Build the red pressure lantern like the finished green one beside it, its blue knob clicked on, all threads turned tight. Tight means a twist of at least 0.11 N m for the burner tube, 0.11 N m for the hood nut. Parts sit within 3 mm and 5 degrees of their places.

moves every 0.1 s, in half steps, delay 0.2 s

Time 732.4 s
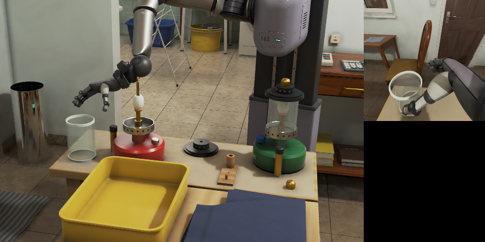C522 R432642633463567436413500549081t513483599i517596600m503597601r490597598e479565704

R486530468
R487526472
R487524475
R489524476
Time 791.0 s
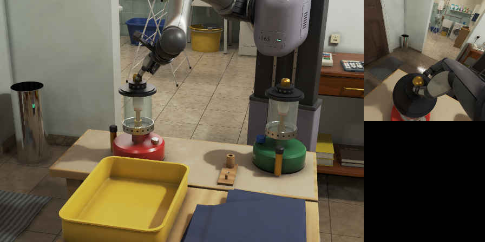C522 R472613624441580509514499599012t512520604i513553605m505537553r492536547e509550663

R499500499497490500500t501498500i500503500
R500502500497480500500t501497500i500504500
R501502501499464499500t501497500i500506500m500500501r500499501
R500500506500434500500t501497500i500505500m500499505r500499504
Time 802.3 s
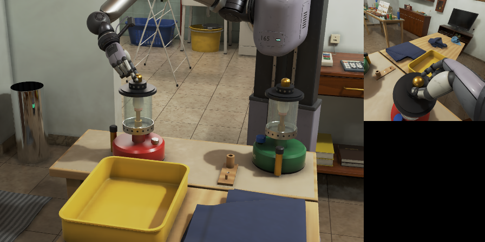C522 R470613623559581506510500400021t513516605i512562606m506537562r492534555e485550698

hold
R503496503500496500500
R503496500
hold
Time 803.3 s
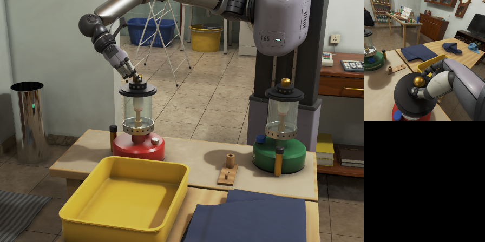C522 R470613623558580516527500404021t513516605i512562606m506537562r492534555e485557689

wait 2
Rt500504500i500495500
Rt500505500i500494500
Rt500505500i500494500
Rt500505500i501493500
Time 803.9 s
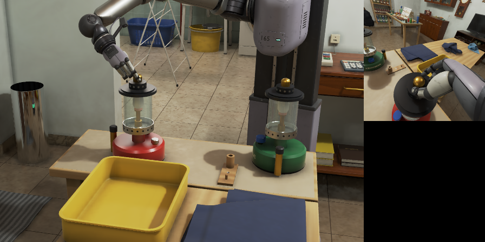C522 R470613623558580516527500404017t513519605i512559606m506537562r492534555e485558688

Rt500499500i501494500
Rt500502499i500497499
Rt500507499i500494498r500500499
R503498503t501512497i501491497m500500497r500500497
R503498503500502500500t501513497i502489497
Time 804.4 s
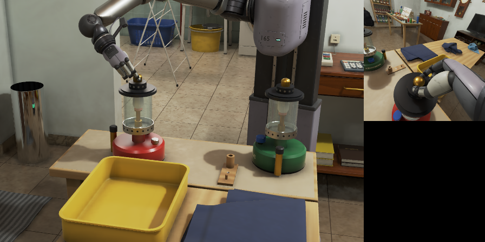C522 R470613623558580516527500404013t513520605i513554605m506537562r492534555e485558688

R503498503500512500500
R503498503500526500500t502512497i502488496m500500497r500500498
R500498506500546500500r500500498
R502498507500562500500m500500497r500500498
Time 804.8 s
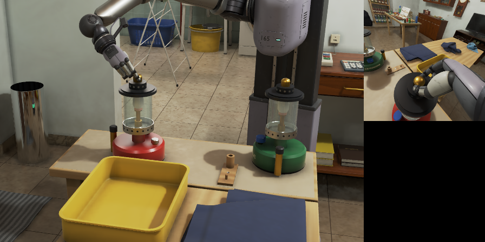C522 R470613623559580513522500402012t512521604i513554605m506537559r492534552e485556691

R502498510500574500500
R505498510499578501500t501512497i501489497m500500497r500500498
R505498510499580501500
R506498508500580500500
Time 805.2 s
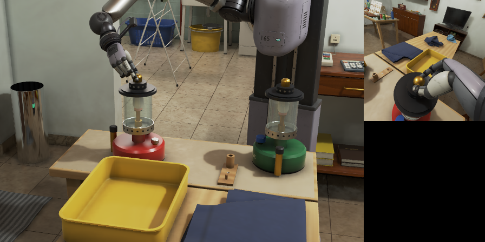C522 R470613624559580491485500401012t513521604i513554605m506537555r492534550e484547705

R506498508500580500500m500501498r500501498
R506498508500580500500
R506498508500580500500
R506498508501580501500
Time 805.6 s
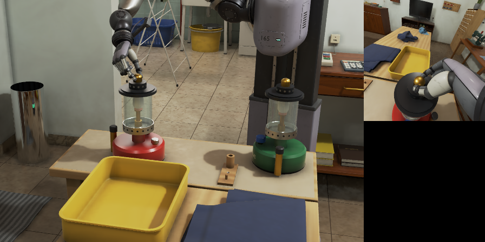C522 R470613624550580466444500417012t512521604i513554605m506538553r492535548e487540716

R507498507501580501500r500501499
R507498507501580501500e517476496
R509498505501580501500e513482482
R509500505501580501500e514482467
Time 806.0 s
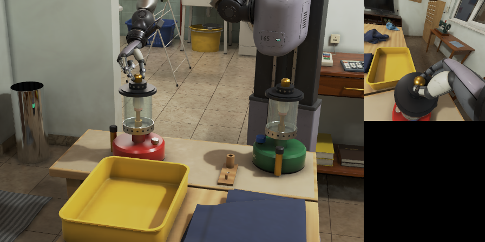C522 R470613624531580448414500449012t512522604i513554605m506538552r492536547e491535717

R509500505501578501500e517480448
R510498504500578503500
R509498502500580503500
R510498501500580500500
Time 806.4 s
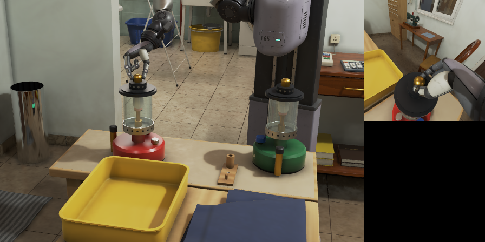C522 R470613625509580441401501486012t512522604i513554605m506538552r492536546e492532713

R510498501500580500500
R508498500500580500500
R508498500501580501500
R510498498501580501500
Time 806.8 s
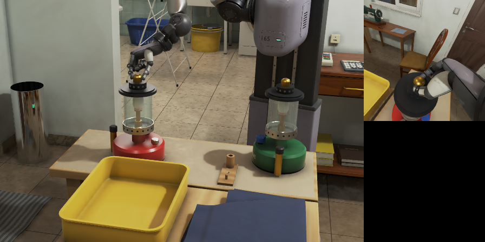C522 R471613625480580443406501535012t512521604i513554605m506538552r492536546e498529696

R508498497501580501500
R510498495500580500500t503513497
R510498495500578500500
R508498494500578500500
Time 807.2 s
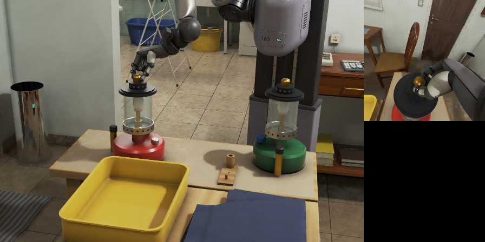C522 R471613625457580458431500572013t512521604i513554605m506538552r492536546e504532683

R508498494500578500500
R507498493500580500500
R507498493499580501500
R505498494499578501500
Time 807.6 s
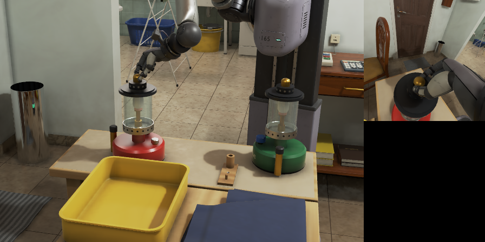C522 R471613625445580478463500593012t512521604i513554605m506538552r492536546e506537674

R505498494500566500500
R504498496500552500500
R503498497500534500500
hold
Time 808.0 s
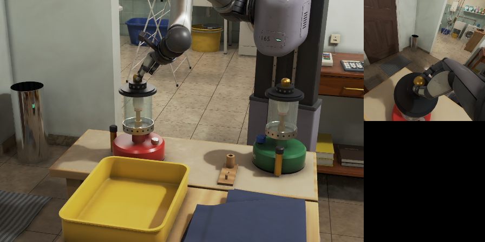C522 R472613624440580504507500600012t513521604i513554605m506538552r492536546e509548664

hold
hold
hold
hold
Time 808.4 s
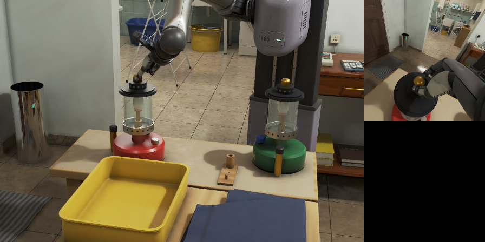C522 R472613624441580509514500599012t513521604i513554605m506538552r492536546e509551662

hold
R501496501500496500500t502509498i501491498
R501496501500494500500t501503499i501497499
R501496501500492500500t500499500i500501500
R503498503499490501500t500498500i500502500
R503498503499480501500t500497500i500503500
R503498506500464500500t500496500i500504500
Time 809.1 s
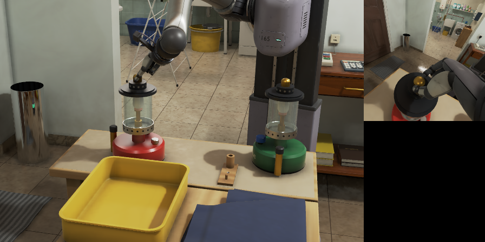C522 R471613624441580507511500599014t513520604i513556606m506538552r492536546e509549663

R500498508500434500500t500496500i500506500m500499504r500499504
R499498510500406500500t500498500m500499505r500499505
R496498513500388500500m499500506r500500506
R498498511501378499500m499500505r500499505
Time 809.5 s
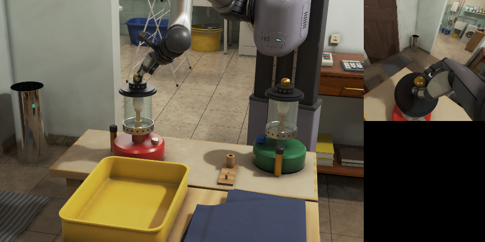C522 R471613624440580496494500600020t513517604i513560606m506537553r492536547e508545666

R498498511501374499500m500500505r500499504
R498500509501372499500m500499503
R499500507501372499500t500501500i500499500m500500502
R500502506501372499500
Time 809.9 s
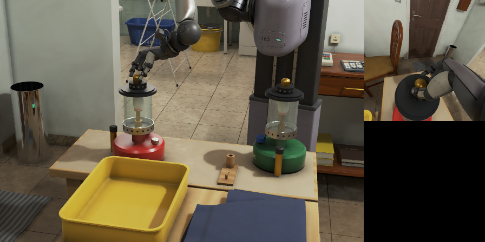C522 R469613625458580457429500570022t513516604i513563606m505537561r492534554e502531686

R500502503501372499500
R499502501500370500500t500502500
R496502499500370500500
R496500496500370500500
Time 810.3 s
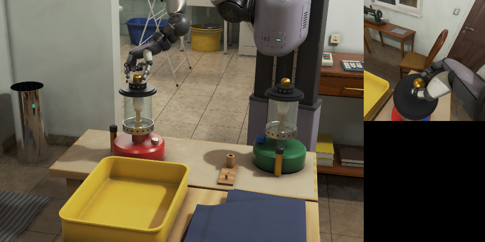C522 R470613624496580440400501507021t513516604i513562606m505537562r492534555e494531708

R494500495500372500500
R494500495499372501500
R494500495500372500500t500499500
R496500496500372500500e466566434
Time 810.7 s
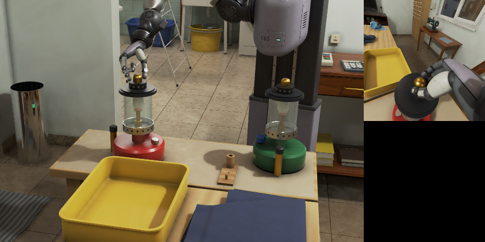C522 R470613623537580452420500439020t513517604i513562606m505537562r492534555e489537717

R498500496501372501500
R504498493500374500500
R507496493501392499500
R507496495500414497500
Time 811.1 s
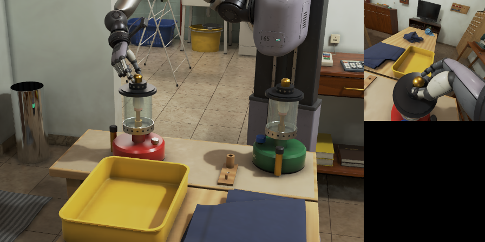C522 R469613623558581488479500402021t513516604i513562606m505537562r492534555e484548703

R507498498500446497500
hold
hold
R504496501500496500500
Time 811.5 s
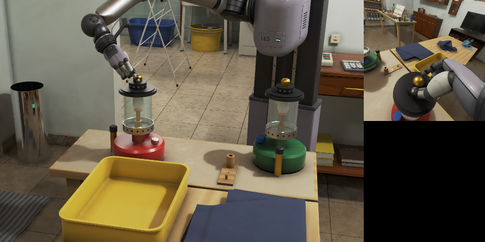C522 R470613623558580513522500403021t513516604i513562606m505537562r492534555e485556691

hold
hold
Rt500504500i500494500
Rt500505500
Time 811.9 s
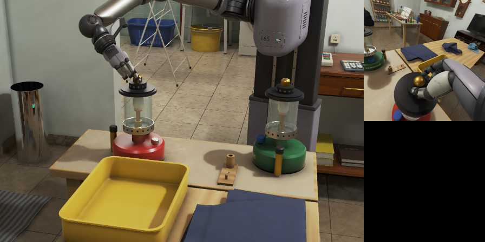C522 R470613623558580516527500404021t513516604i513562606m505537562r492534555e485558689

Rt500505500i500493500
Rt500504500i500493500
Rt500499500i501493500
Rt500503499i501495498
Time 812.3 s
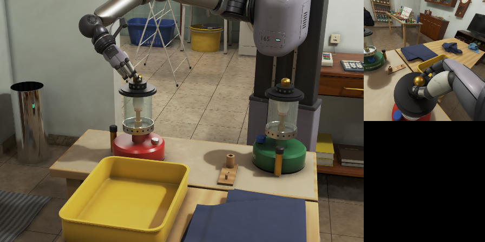C522 R470613623558580516527500404015t513520605i513557606m505537562r492534555e485558689

Rt500509498i501492497m500500498r500500499
Rt501514497i501489496m500500497r500500497
R503498503500502500500
R503498503500512500500i502489497m500500497
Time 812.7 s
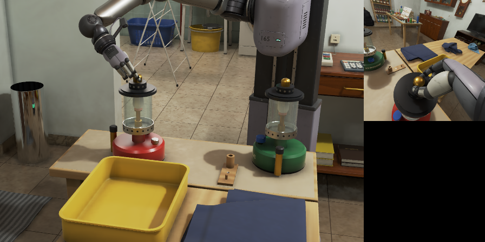C522 R470613623558580516527500404013t513520604i513554605m505537561r492534555e485558689

R502498504500526500500r500500498
R500498506500546500500m500500497r500500498
R500498508500562500500
R502498510500572500500i501488496m500500497r500500498
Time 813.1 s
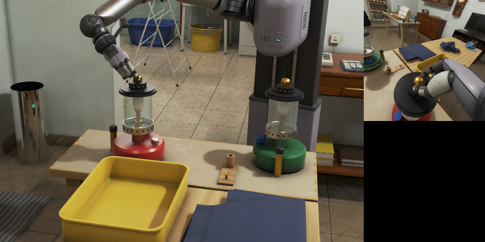C522 R470613623559580512519500402012t513521604i513554605m505537558r492534551e484554694

R503498508500578500500
R503498508500580500500
R505498510499580501500m500501498r500501498
R505498510499580501500
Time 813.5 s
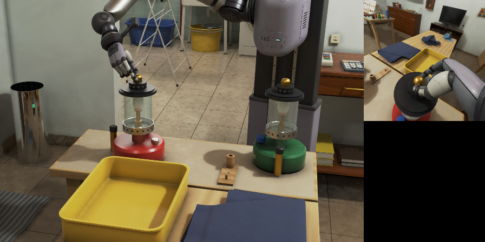C522 R470613624559580488480500402012t513521604i513554605m505537555r492534549e485546708

R506498508500580500500
R506498508500580500500
R506498508500580500500r500501499
R507498507501580501500
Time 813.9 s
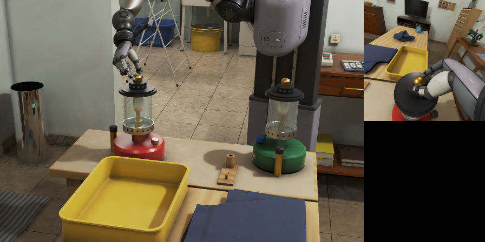C522 R470613624548580464440500420012t512521604i513554605m505538553r492535548e488539717

R507498507501580501500e518472492
R507498507501580501500e516476479
R509500505501580501500e515480465
R509500505501580501500e520478445
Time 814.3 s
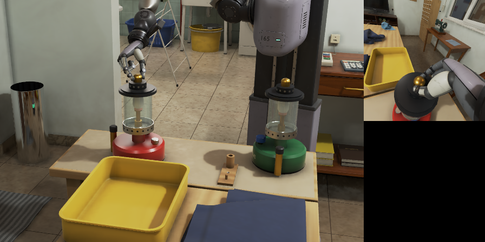C522 R470613624528580446411501454012t512521604i513554605m505538553r492536547e491534717

R510498504500580503500
R509498502500580503500
R510498501500578503500
R508498500501578501500
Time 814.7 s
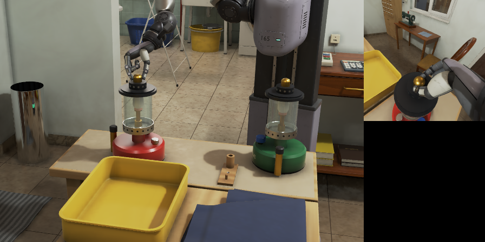C522 R470613625502580440400501497012t512521604i513554605m505538553r492536547e495530707

R508498500500580500500
R508498500500580500500
R510498498500580500500t503512497i501489497
R508498497501580501500
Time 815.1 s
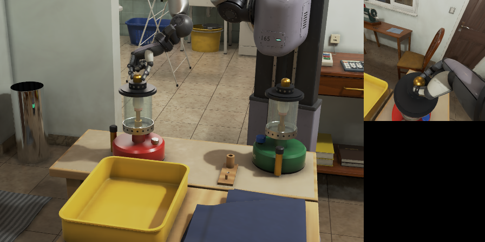C522 R471613625476580445408501540012t512521604i513554605m505538553r492536547e501529692

R510498495501580501500
R508498494500580500500
R508498494500580500500
R505498494500580500500
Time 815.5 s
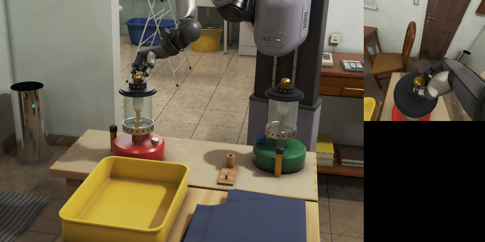C522 R471613625457580458430500572013t512521604i513553605m505538553r492536547e504531682

R505498494500578500500
R505498494499578501500
R504498493499576501500
R504498493500568500500
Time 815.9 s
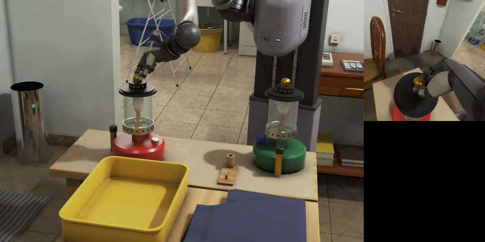C522 R471614625443580481468500595012t512521604i513554605m505538553r492536547e507538671

R503498494500554500500
R503498497500534500500
hold
hold
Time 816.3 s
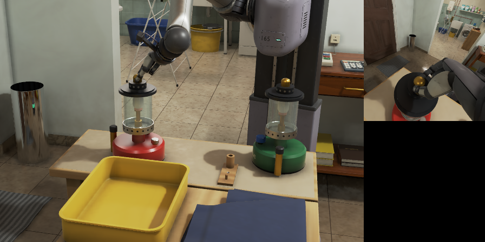C522 R471614624440580506509500600012t512521604i513554606m505538553r492536547e509549663

Rt504512497
hold
hold
R501498501499496501500t502506499i501494499
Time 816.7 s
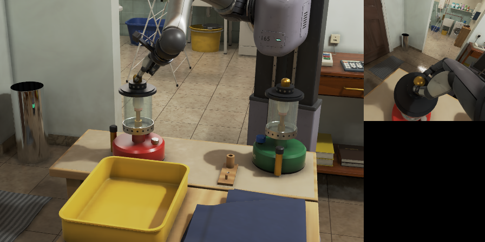C522 R472614624441580509514500599012t512521604i513554606m505538553r492536547e509550662

R501498501499494501500t499500500i500499500
R501498501500492500500t500498500i500501500
R501498501500490500500t500497500i500502500
R502498504500482500500t500496500i500504500
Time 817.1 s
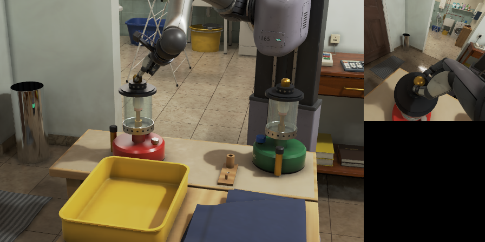C522 R472614624440580507512500599014t512520604i512555606m505538553r492536547e509549663

R502498504500468500500t500495500i500507499m500500502r500499502
R500498508500440500500t500498500m500500505r500499504
R499498510500414500500i500503500r500499505
R498496511500396500500t501501500i500501500m500500505r500499505
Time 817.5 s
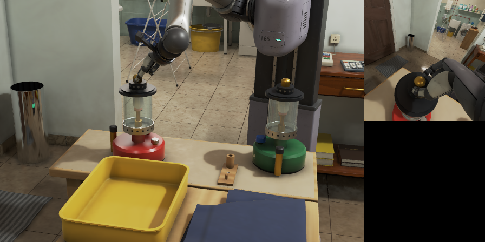C522 R471614624440580500500500600021t512516604i512560605m505538554r492535548e509545666

R498496511500386500500m500499504r500499504
R499498510501384499500m500499504r500499503
R499500510501382499500r500500502
R499500507501382499500
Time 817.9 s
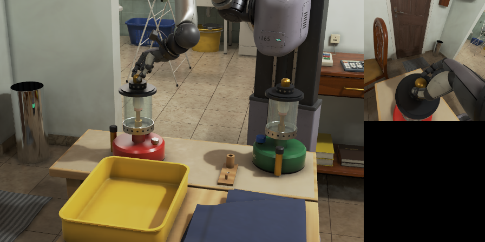C522 R470613624449579467446500584021t513516604i512562605m505537560r492534554e505533679

R499500504501382499500r500500501
R499502504501380499500
R497502503501380499500t499501500
R497502500500380500500
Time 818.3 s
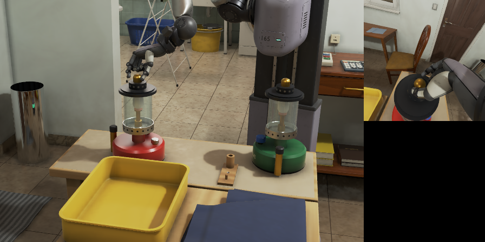C522 R470613624479580443406500534021t513516604i512563605m505537562r492534555e498529699

R496500499500382500500
R496500496499382501500
R496500496499382501500
R497500494500380500500
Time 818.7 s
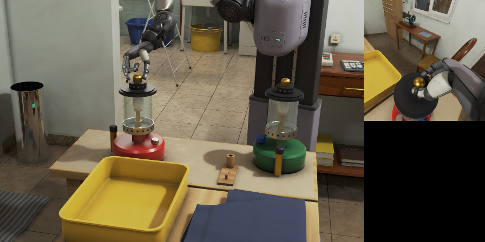C522 R470613624519580443405501469020t512517604i512563605m505537562r492534555e492533715

R496500496501384501500
R497500497501400501500
R500500500501420499500
R503498500500450497500
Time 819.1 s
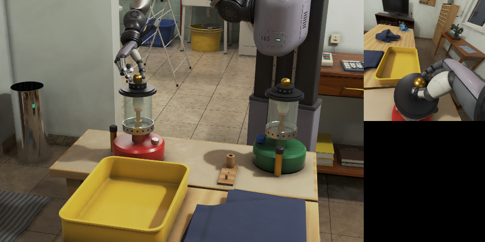C522 R470613623549580466443500418021t512517604i512563605m505537562r492534555e487541714

R504498501500474497500
hold
R504498501500496500500
hold
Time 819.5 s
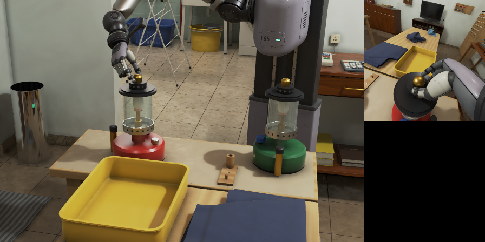C522 R470614624557580481468500405021t512517604i512563605m505537562r492534555e485545711

hold
Rt500504500i500496500
Rt500505500i500495500
hold
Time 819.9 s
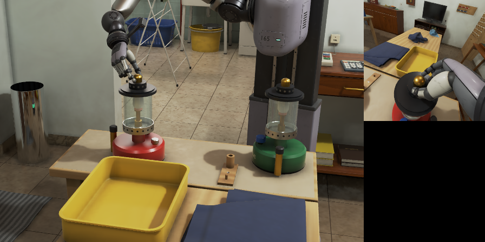C522 R470614624557580482469500405020t512517604i512563605m505537562r492534555e485545711

Rt500504500i500495500
Rt500504500i500495500
Rt500499500i500495500
Rt501503499
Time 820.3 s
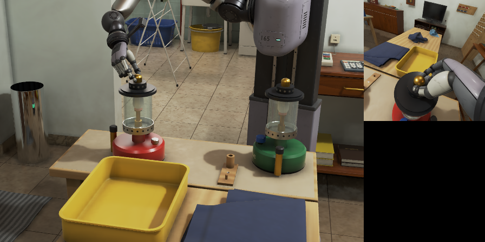C522 R470614624557580481469500405013t512521605i512557605m505537562r492534555e485545711

Rt501512497i502489497m500500498r500500498
Rt502521494i503483494m500500497
Rt502522493i503481492r500500497
R503498500500502500500t502522492i503480492m500500497
R503498500500508500500r500500498
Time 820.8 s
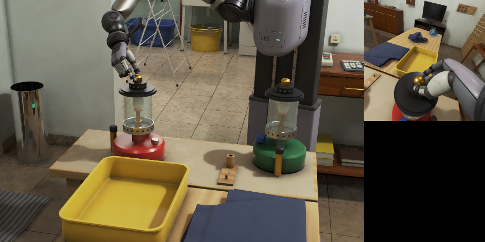C522 R470614624557580481469500405010t512523604i513554605m505537559r492534553e485545711

R501498501500516500500m500500497r500500498
R503498503500528500500t503522493r500500498
R503498503500538500500
R503498503500544500500m500500498r500500498
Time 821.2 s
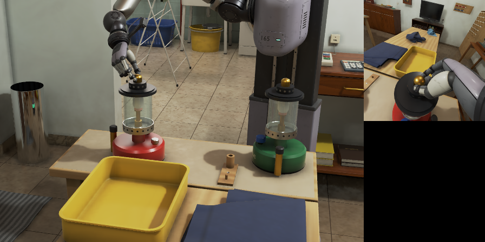C522 R470614624556580477462500407010t512523604i513554605m506537556r492534551e485544712

R504498504499546501500
R504498504499548501500
R504498504501548501500m500501498r500501498
R504498504500548500500
